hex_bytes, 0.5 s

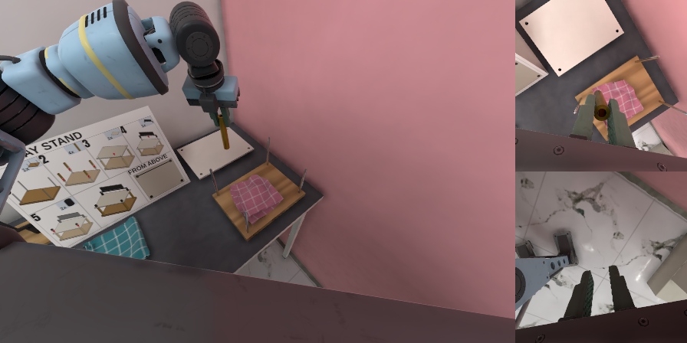R 313 886 -125, 1 100 0, 99 -1 -15, 22. L -95 290 420, 4 97 24, 99 -1 -12, 17. Base. Head 8 50. Camera 1389, 0 77 64, 100 0 0

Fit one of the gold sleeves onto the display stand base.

800800800800800800CC3C11CB490179B7FD990FFF800800800800800
